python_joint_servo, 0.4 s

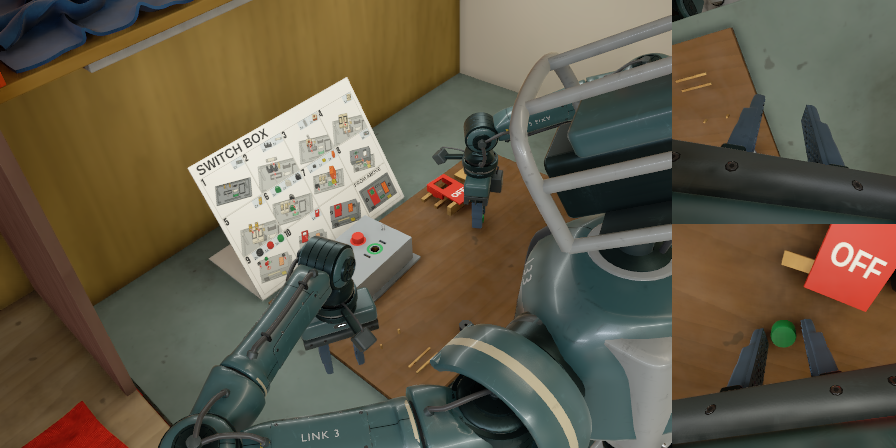R joints 98 56 -115 98 -88 71 12, 467 -304 32, 0 -1 -100, 49 -87 1, 35. L joints 94 58 -87 130 95 -93 45, 340 199 143, 0 0 -100, 46 89 0, 39. Torso joints 393. Base. Camera -182 577 957, 61 -47 -64, -68 -72 -12
right.servo_j([1.712, 0.971, -2.011, 1.712, -1.541, 1.243, 0.207])
right.gripper.move(0.035)
left.servo_j([1.635, 1.005, -1.518, 2.274, 1.664, -1.629, 0.793])
left.gripper.move(0.039)
torso.move(0.393)
base.move(0.000, 0.000, 0.000)

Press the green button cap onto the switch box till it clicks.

right.servo_j([1.711, 0.975, -2.008, 1.710, -1.535, 1.239, 0.199])
right.gripper.move(0.016)
